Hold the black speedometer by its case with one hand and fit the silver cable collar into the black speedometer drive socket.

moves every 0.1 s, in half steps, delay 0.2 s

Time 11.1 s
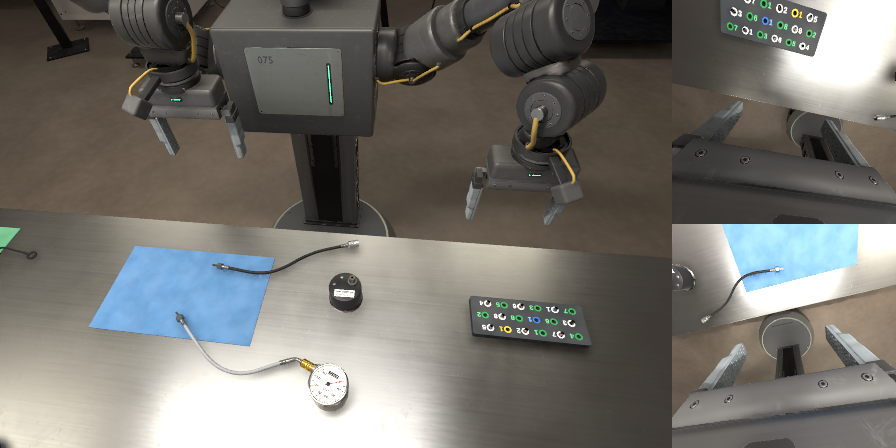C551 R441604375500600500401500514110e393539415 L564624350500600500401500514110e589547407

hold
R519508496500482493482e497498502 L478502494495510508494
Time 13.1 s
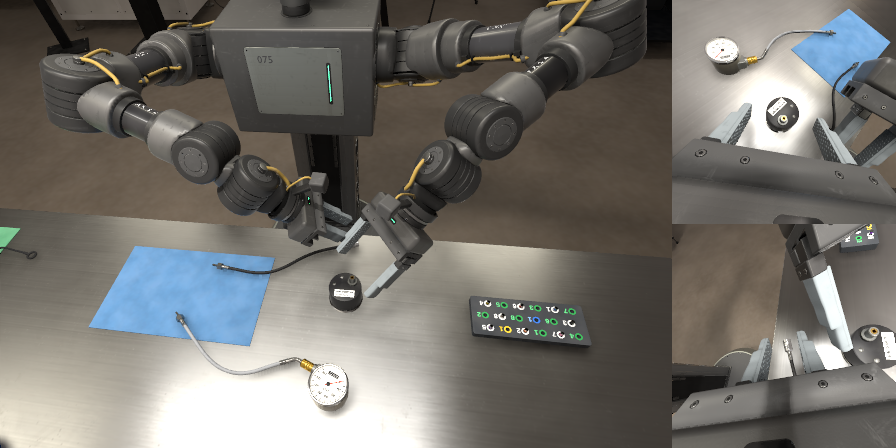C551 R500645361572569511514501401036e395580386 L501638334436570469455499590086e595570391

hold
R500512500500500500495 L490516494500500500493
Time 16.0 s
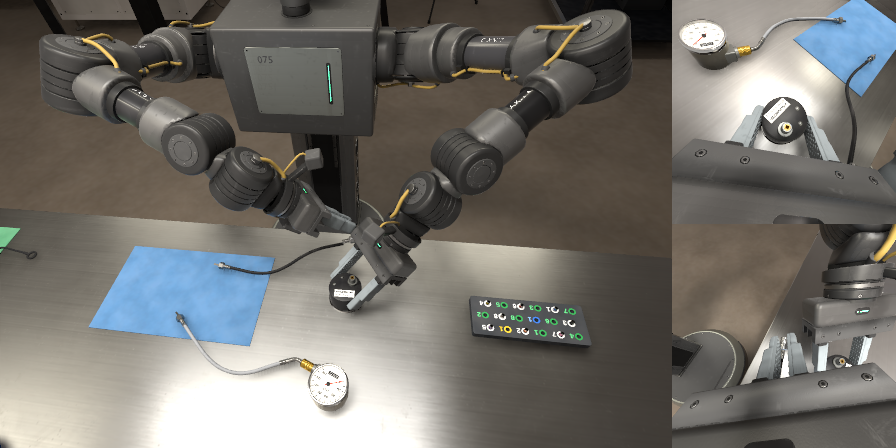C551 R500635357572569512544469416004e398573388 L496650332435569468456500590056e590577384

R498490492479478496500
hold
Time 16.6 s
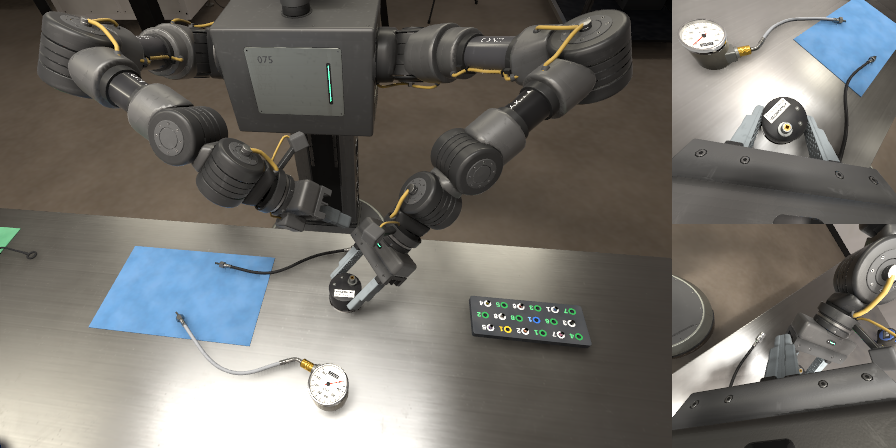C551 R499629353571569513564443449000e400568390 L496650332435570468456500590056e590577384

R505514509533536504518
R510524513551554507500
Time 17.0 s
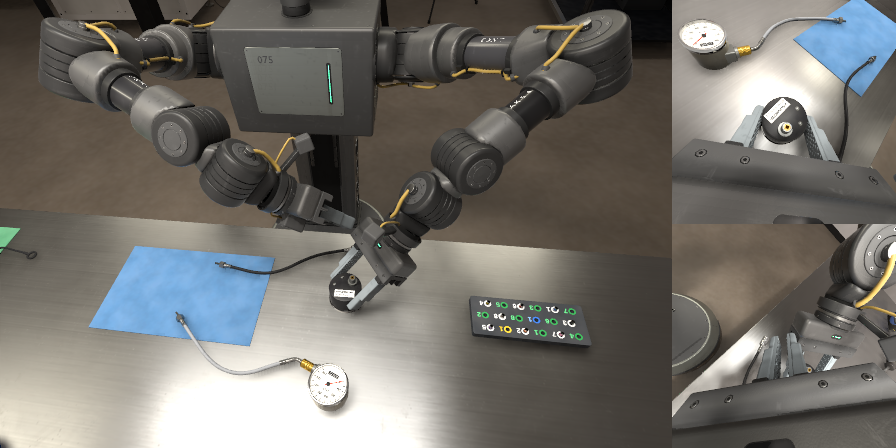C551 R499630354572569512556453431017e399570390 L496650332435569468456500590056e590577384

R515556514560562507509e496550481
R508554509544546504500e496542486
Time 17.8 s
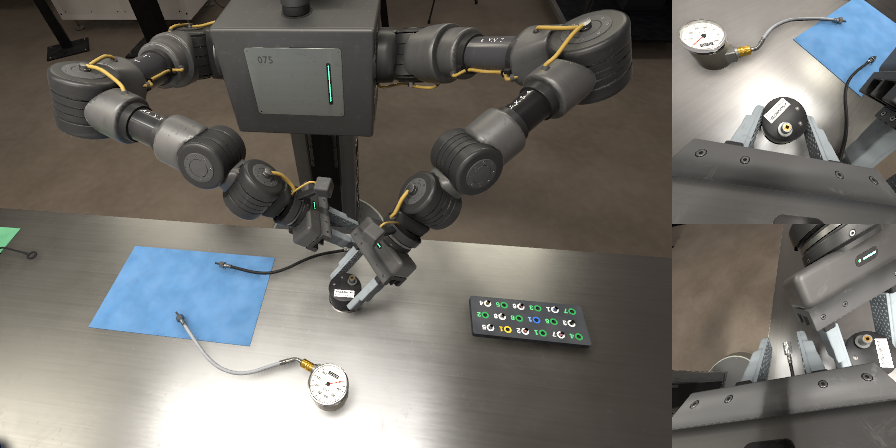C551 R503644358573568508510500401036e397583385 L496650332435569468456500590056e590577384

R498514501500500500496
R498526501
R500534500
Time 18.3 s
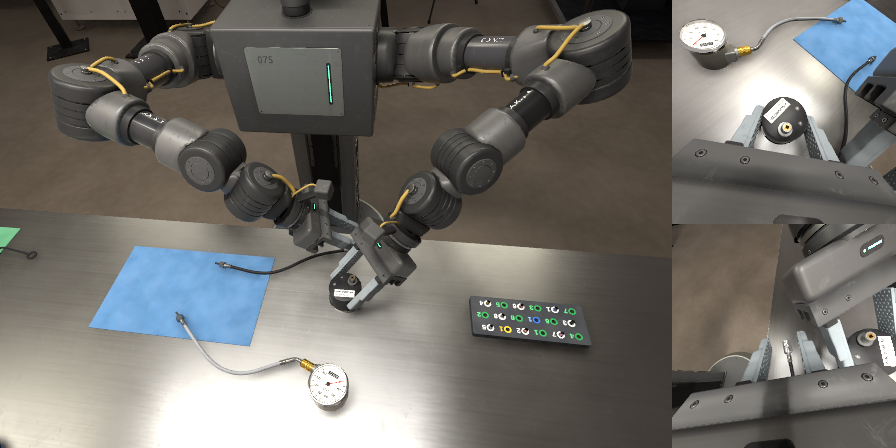C551 R502647358573568508510500401033e397585384 L496650332435570468456500590056e590577384

R500524500
R500516500
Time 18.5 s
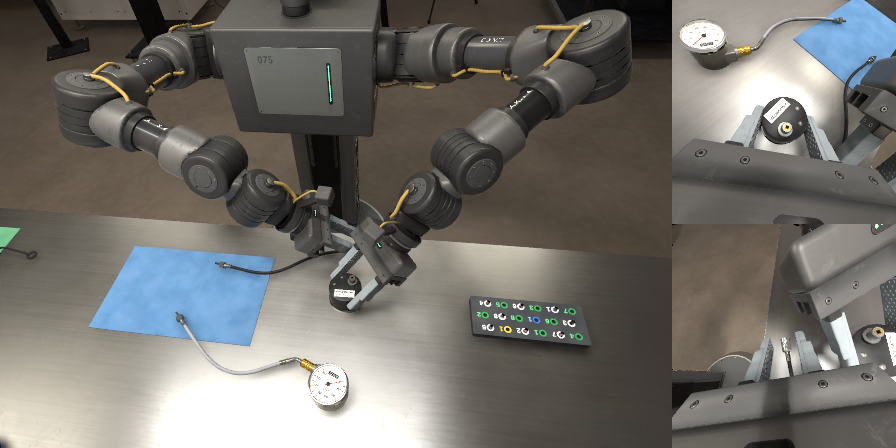C551 R503650358573568508510500401032e397587384 L496650332435569468456500590056e590577385

R500510500
hold
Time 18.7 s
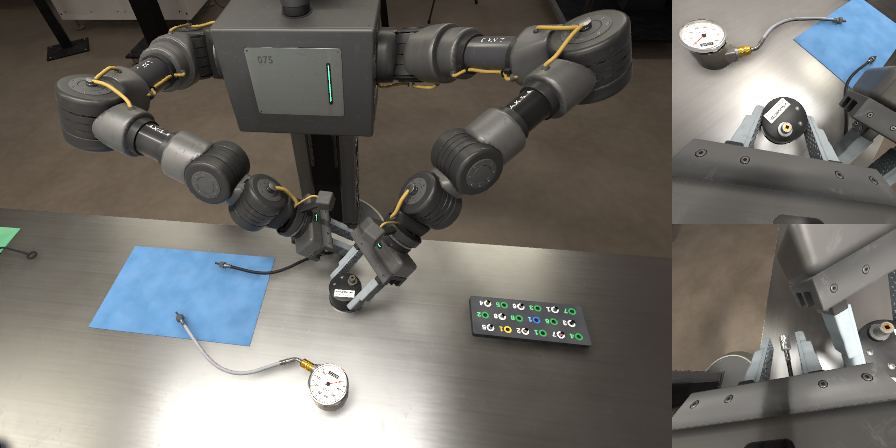C551 R503653358573568508510500401032e397589383 L496650332435570468456500590056e590577385

hold
R498500501500500500468
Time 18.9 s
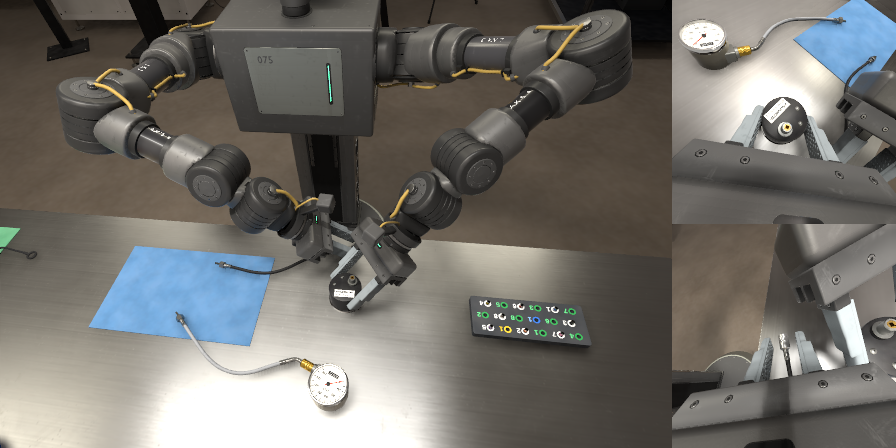C551 R503654358573568508510500401032e397590383 L496650332435570468456500590056e590577385

hold
R500500500
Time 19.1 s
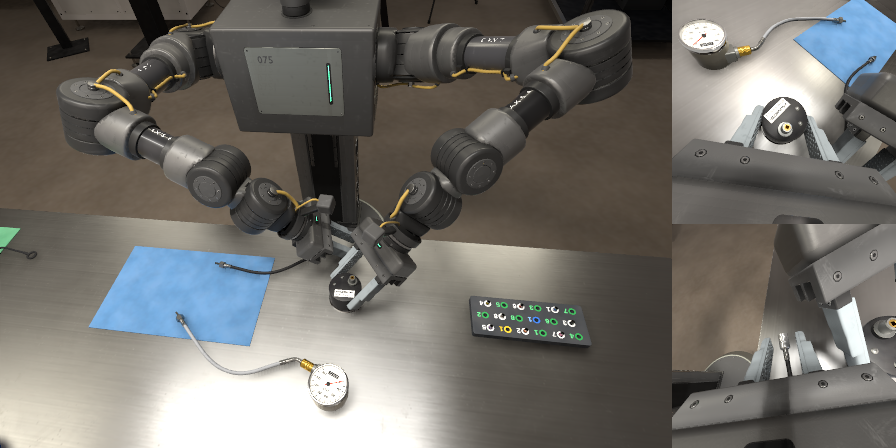C551 R503654358573568508510500401032e397590383 L496650332435569468456500590056e590577385

hold
hold
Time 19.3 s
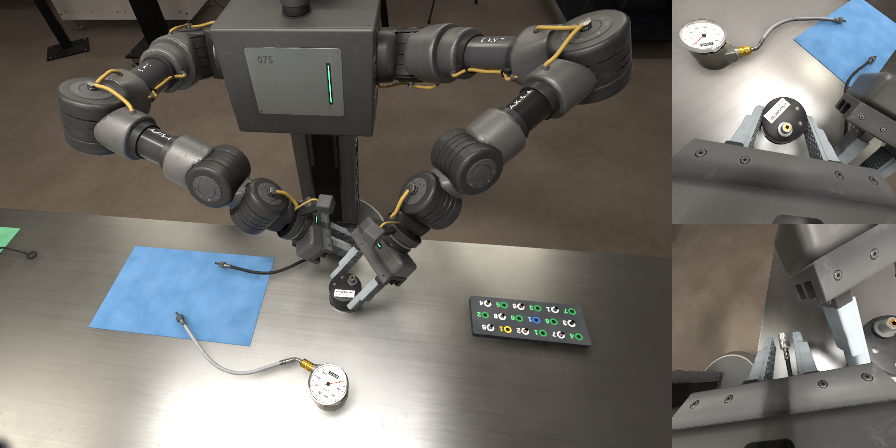C551 R503654358573568508510500401018e397590383 L496650332435569468456500590056e590577384

hold
hold
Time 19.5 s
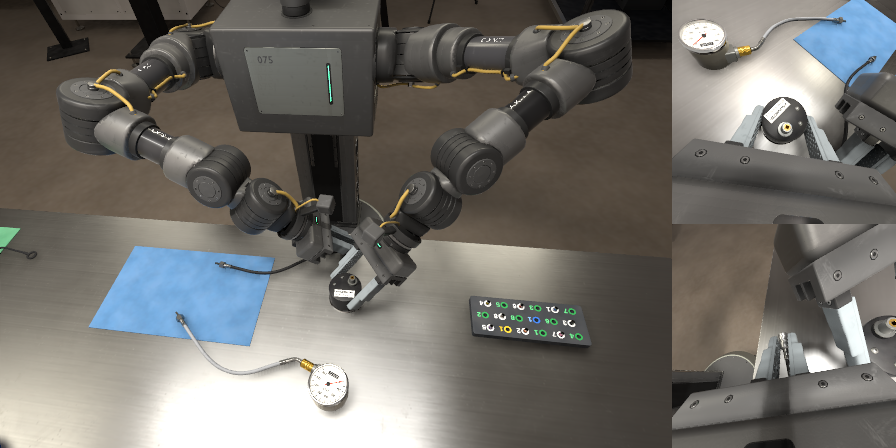C551 R503654358573568508510500401013e397590383 L496650332435569468456500590056e590577385

hold
R500478500497498499500
R499454498495494499500
R497430495483482499500e502442515
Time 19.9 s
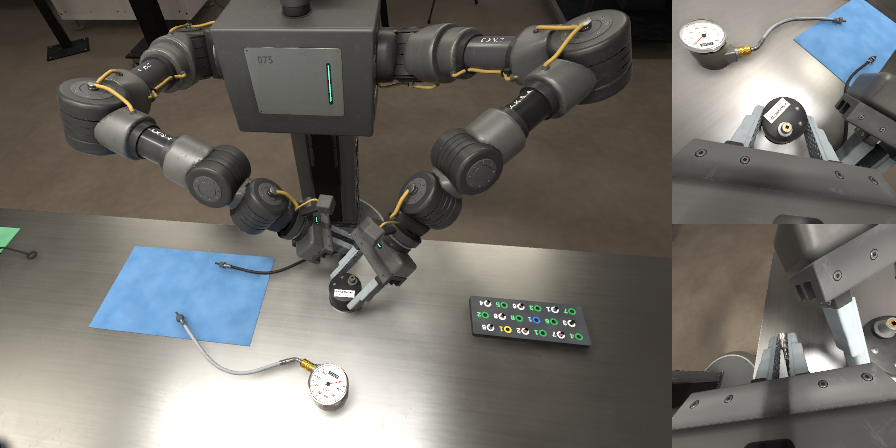C551 R503654358573568508510500401013e397590383 L496650332435569468456500590056e590577385

R494418490467468499500e505430520
R493418483450450497500e510432522
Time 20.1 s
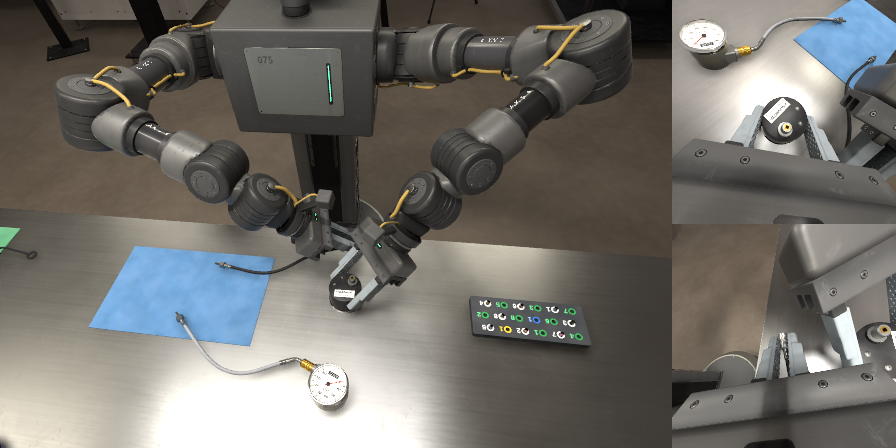C551 R503650358573568508512498401013e397587384 L496650332435570468456500590056e590577385

R492430479440440493500e512442521
R491444477435434492500
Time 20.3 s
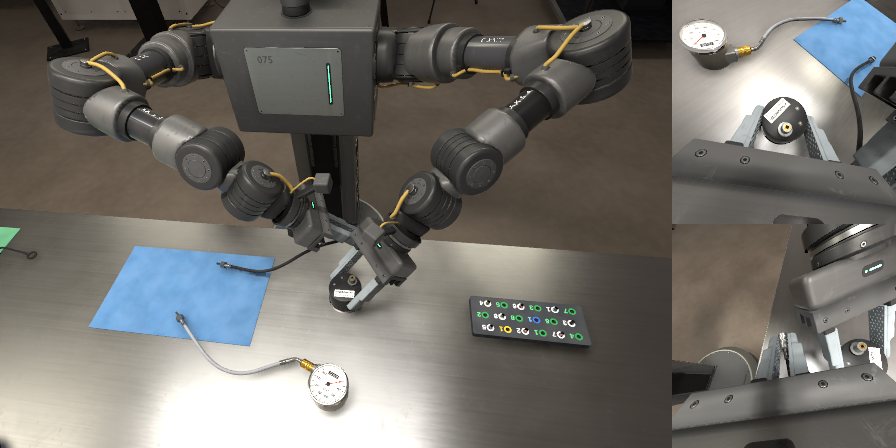C551 R502642357573568508522488403013e397580386 L496650332435570468456500590056e590577384

R491456477435434492500
R493462472434434490500
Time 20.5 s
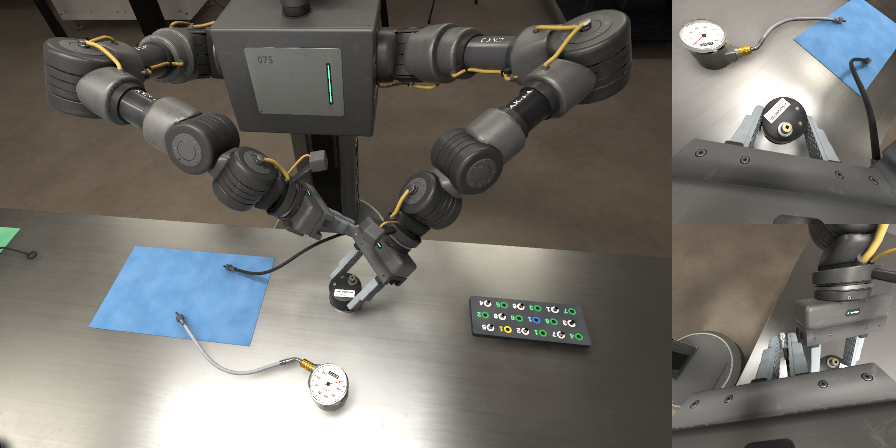C551 R501635355572569509541468415013e399574388 L496650332435570468456500590056e590577384

R493466469433436489500
R492470467430436488500
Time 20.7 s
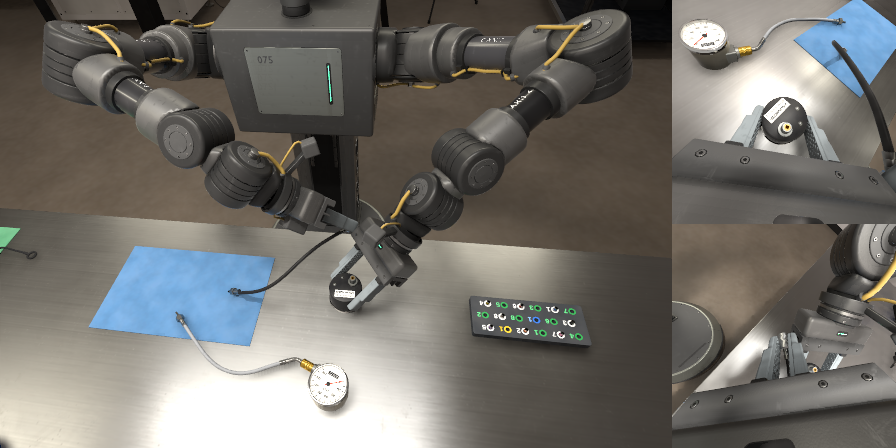C551 R500632354571569511555454430012e401570389 L496650331435570470456498590056e590577385

R490470464429436486500
R490488476434432490500
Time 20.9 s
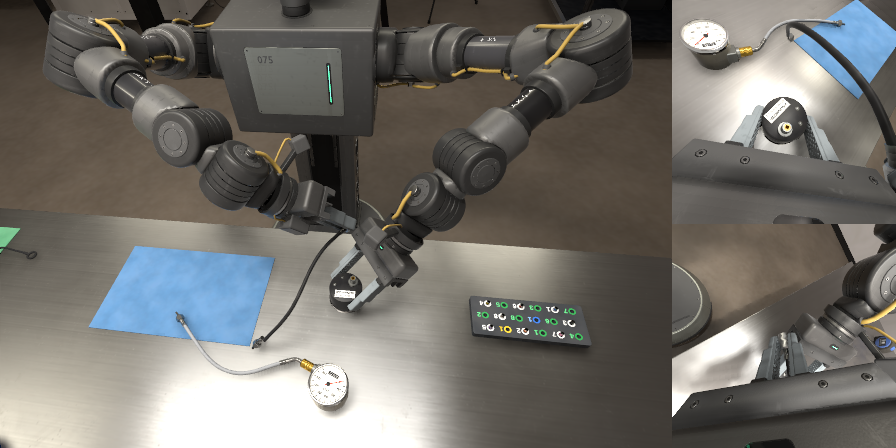C551 R499629352570570514570438464012e403568390 L496649331435570471456496590056e590576385

R490494476436432489500
R492500475436432489500
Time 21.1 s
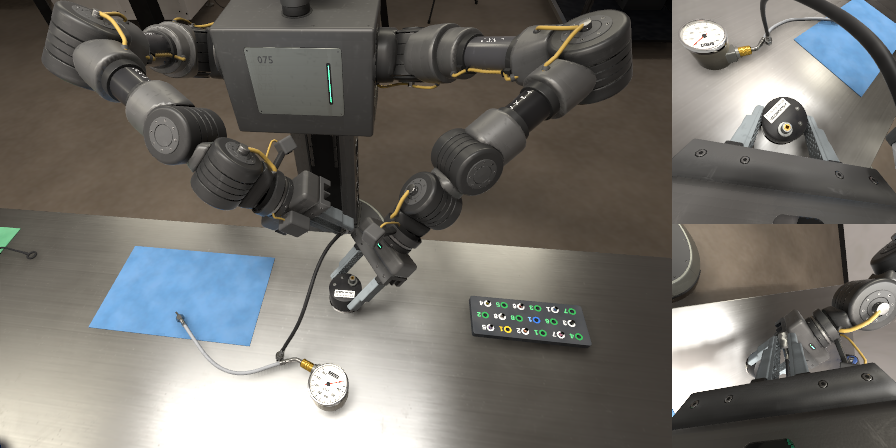C551 R499626348570570511571430489013e404565391 L496650331435569468456500590056e590577385

R490504476436432489500
R491508477436432489500
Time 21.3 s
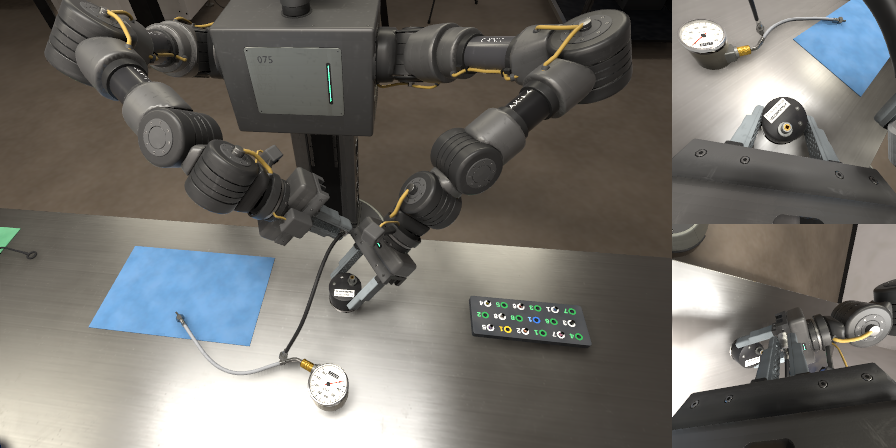C551 R498624345570570513565430530013e406565392 L496650332435569468456500590056e590577384

R491512477437432488500e511518491
R491516477437432488500e508526486
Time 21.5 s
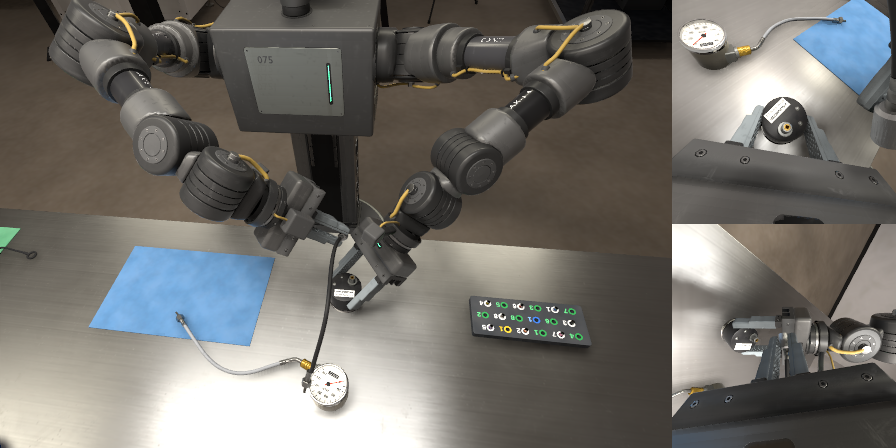C551 R497625342569571513552438559013e409565391 L496650332435570468456500590056e590577385

R491524477437432488500e508530486
R491536477439434487500e508534486
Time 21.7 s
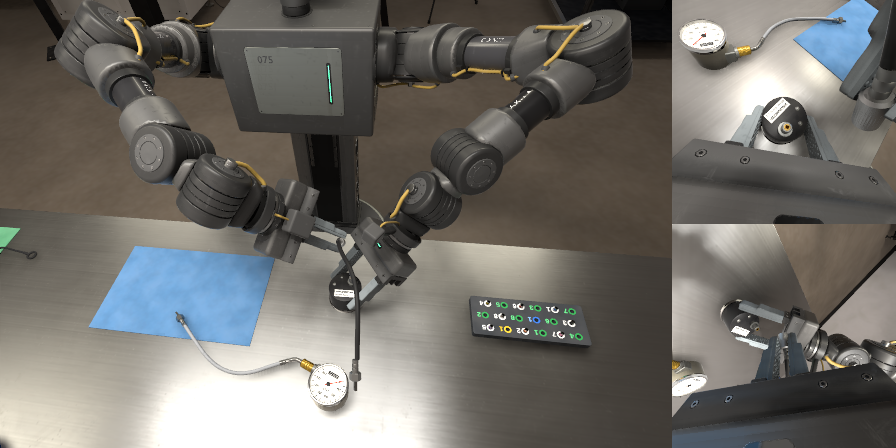C551 R496626340569571514532453582013e410567390 L496650332435569468456500590056e590577384

R491544480446442488500e506536483
R495544487463460492500e504530486
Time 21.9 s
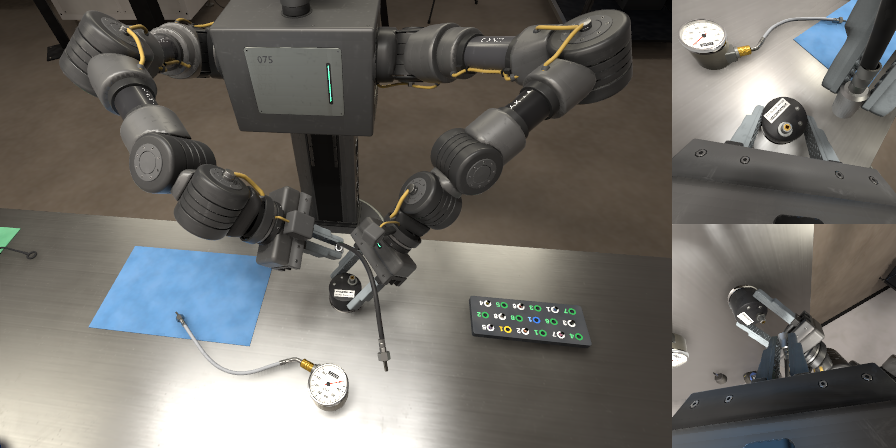C551 R495628338568571515508472596013e411570389 L496650332435569468456500590056e590577385

R497536495479478496500e502522492
R499522498e501512495
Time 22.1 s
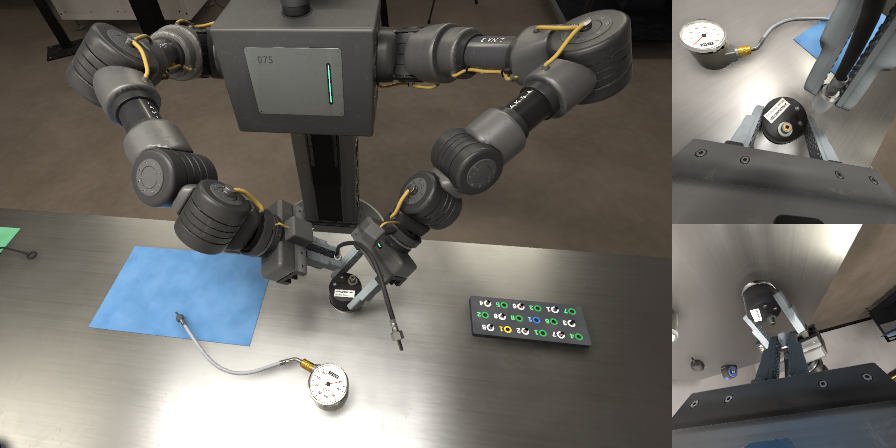C551 R494633336568571516487490599013e412574387 L496650332435569468456500590056e590577384

Re499504498
hold
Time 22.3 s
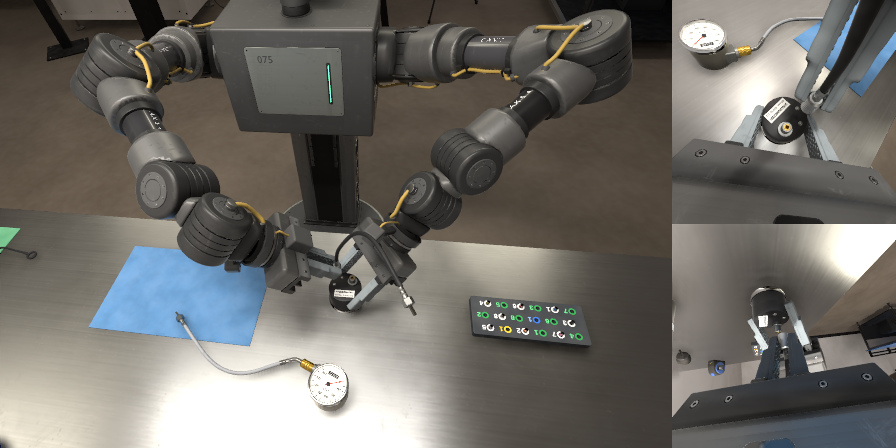C551 R494637335568572516478499598013e412576386 L496650332435569468456500590056e590577385

R501498502500500500500
R500498500
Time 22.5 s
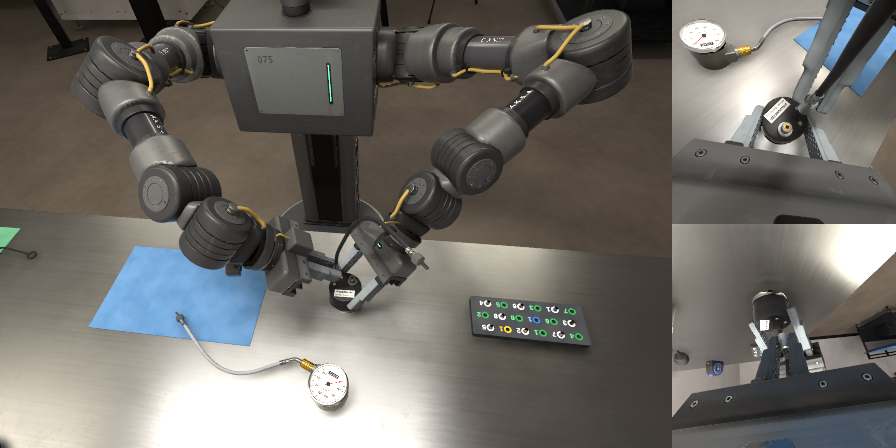C551 R493638335568572516477500597013e412577386 L496650332435570468456500590056e590577384

hold
hold
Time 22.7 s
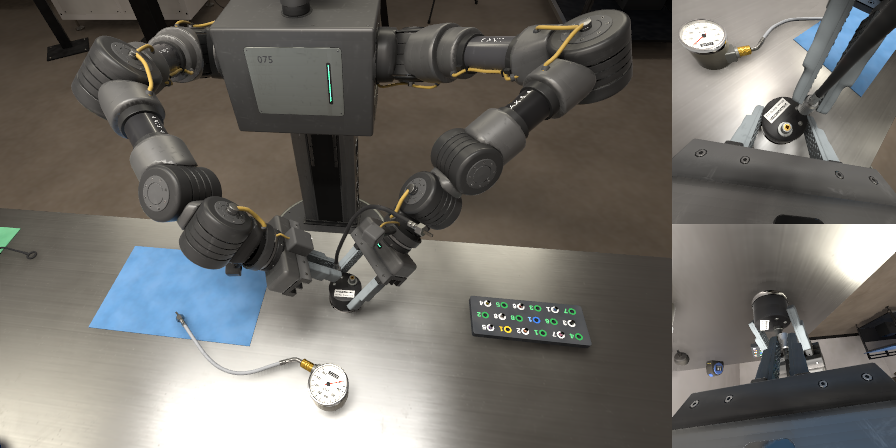C551 R494638335568572516477500597013e412577386 L496650332435570468456500590056e590577384

hold
hold
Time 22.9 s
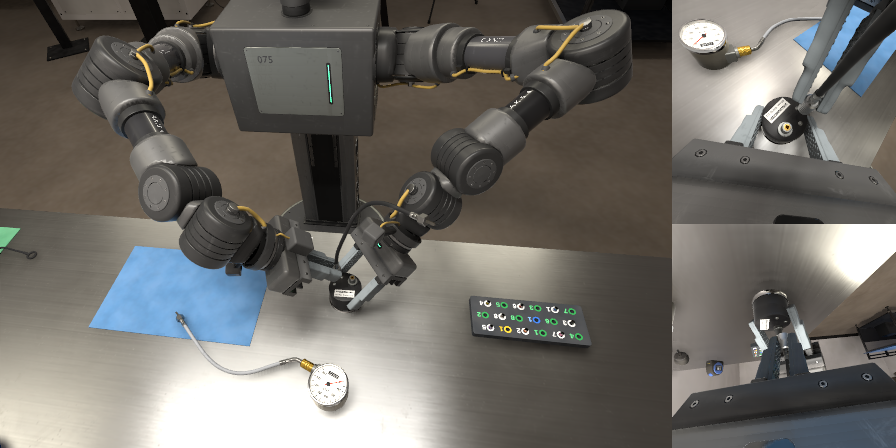C551 R494638335568572516477500597013e412577386 L496650332435569468456500590056e590577384

hold
hold
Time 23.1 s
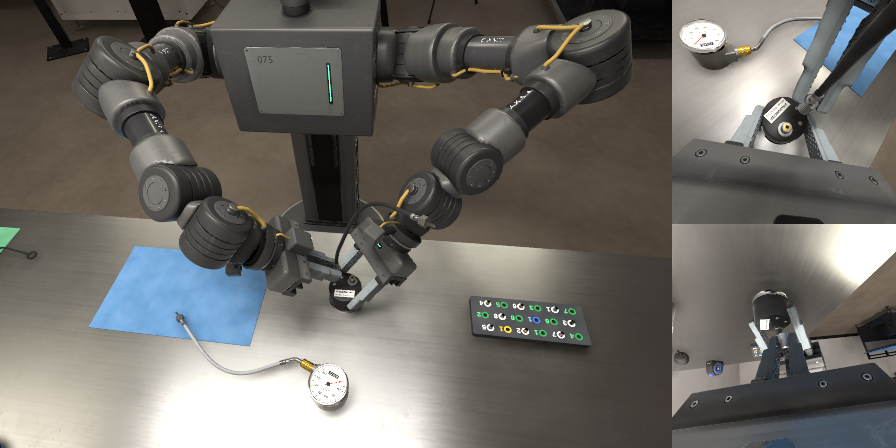C551 R494638335568572516477500597013e412577386 L496650332435569468456500590056e590577384

hold
hold
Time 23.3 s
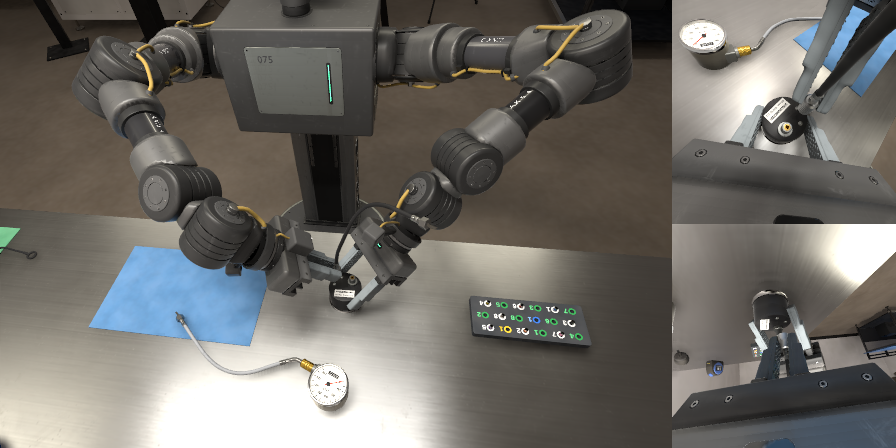C551 R494638335568572516477500597013e412577386 L496650332435569468456500590056e590577384

R512500500
R524500497
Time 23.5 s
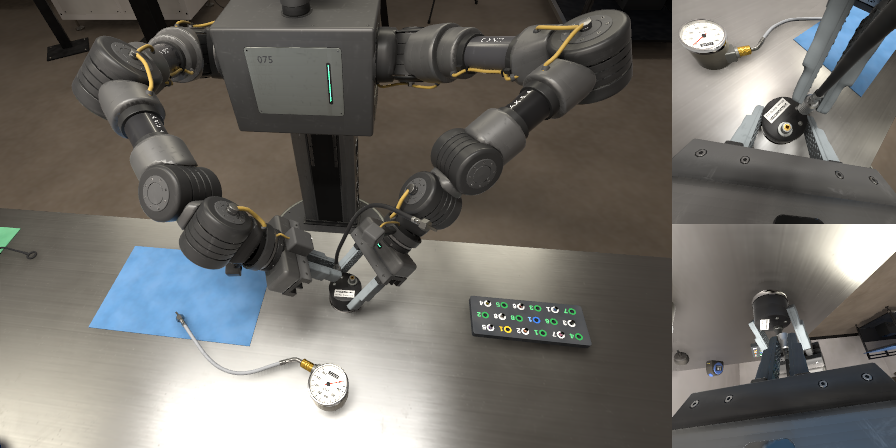C551 R494638335568572516477500597013e412577386 L496650332435569468456500590056e590577384

R528502497
R526502496
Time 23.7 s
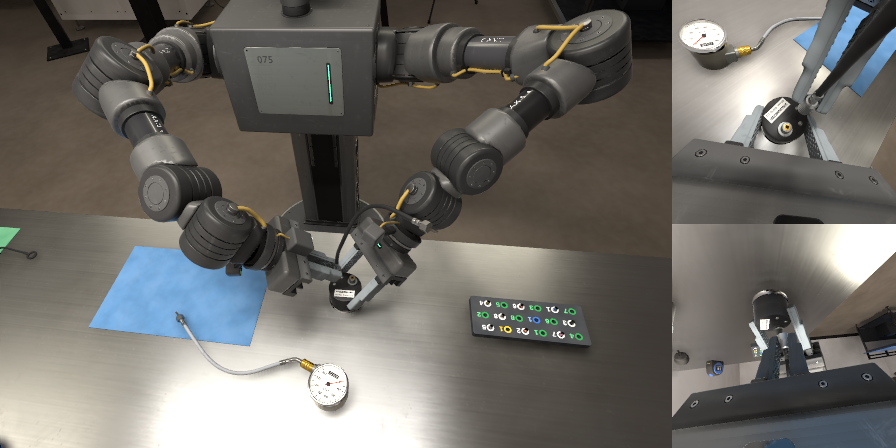C551 R494638335568572516477500597013e412577386 L496650332435570468456500590056e590577384

R518504499
R509504499
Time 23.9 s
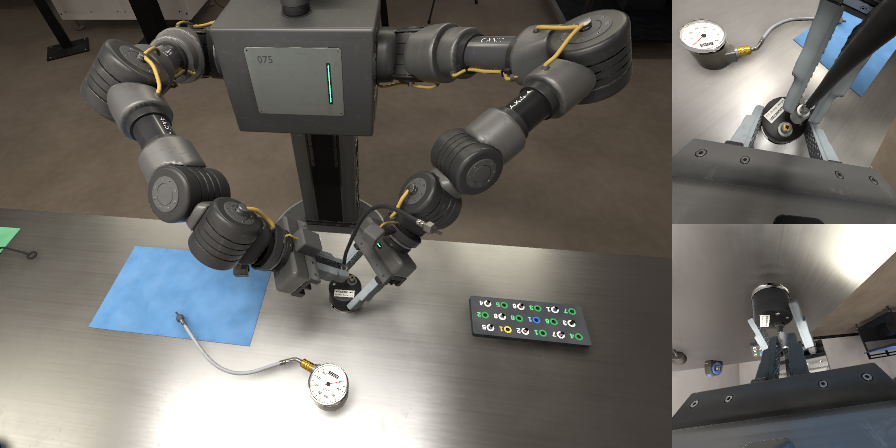C551 R497638334568572516477500597013e415578386 L496650332435569468456500590056e590577384

hold
R500500500
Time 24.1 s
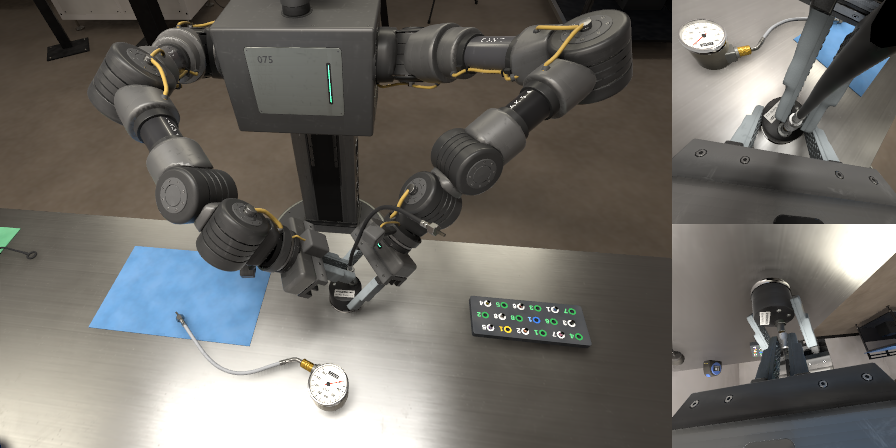C551 R499638334568572516477500597013e417579385 L496650332435569468456500590056e590577384

hold
hold
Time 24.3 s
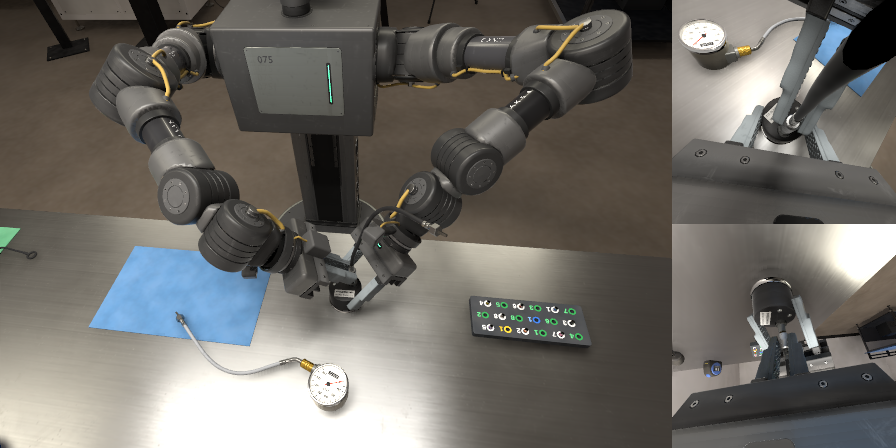C551 R500639334568572516477500597013e417579385 L496650332435570468456500590056e590577384

hold
hold
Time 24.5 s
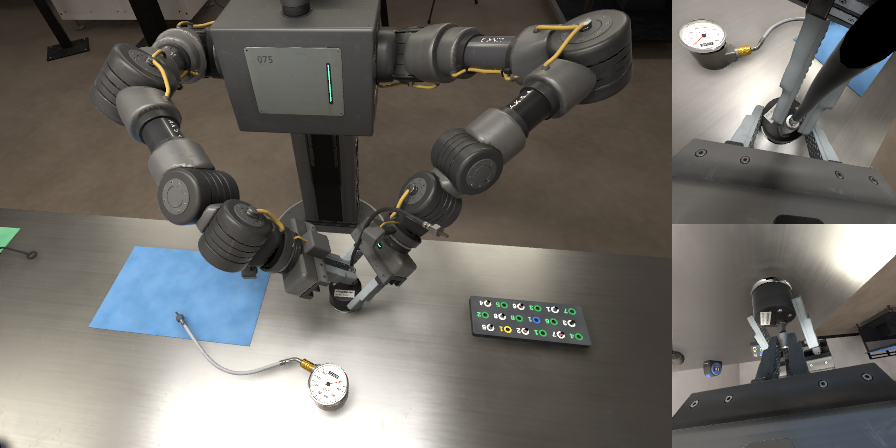C551 R500639334568572516477500597013e417579385 L496650332435569468456500590056e590577384

hold
hold
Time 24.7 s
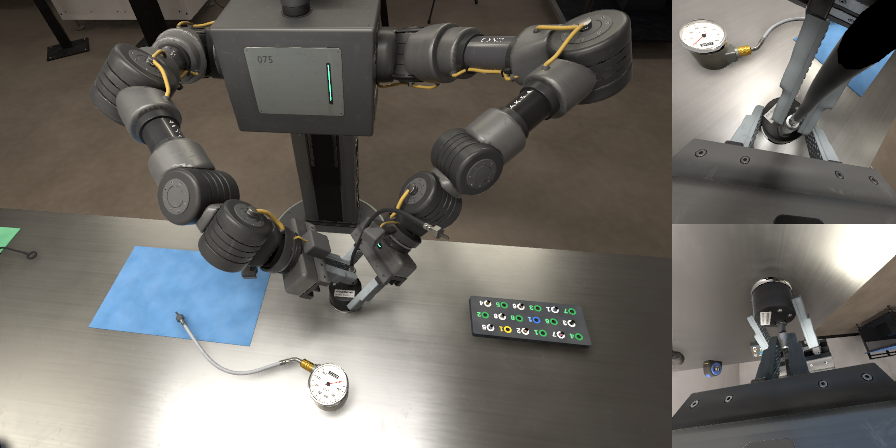C551 R500639334568572516477500597013e417579385 L496650332435569468456500590056e590577384

hold
hold
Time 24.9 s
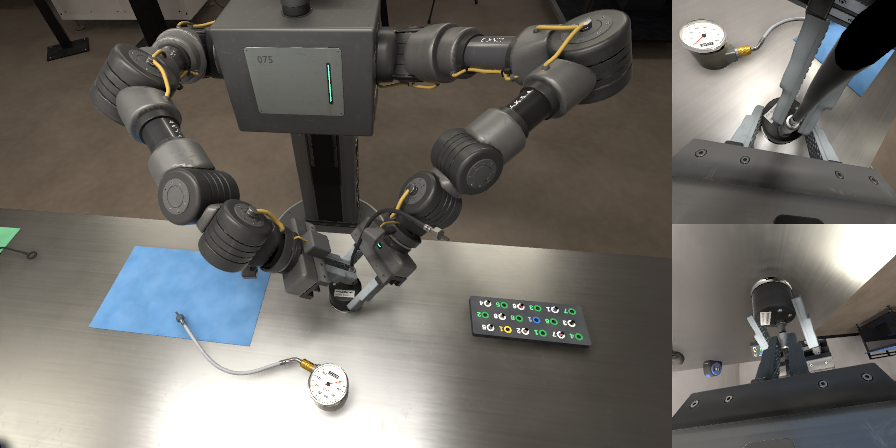C551 R500639334568572516477500597013e417579385 L496650332435569468456500590056e590577384

R500502500
R500504500
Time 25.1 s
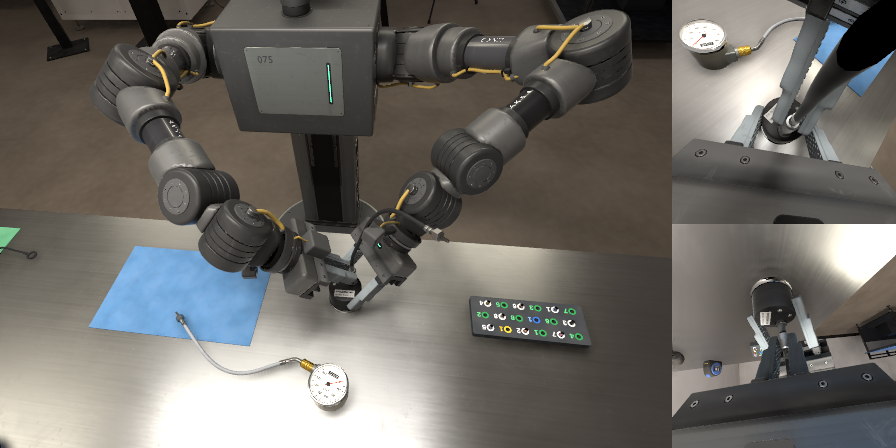C551 R500639334568572516477500597013e417579385 L496650332435569468456500590056e590577384

R500506500
R501506502
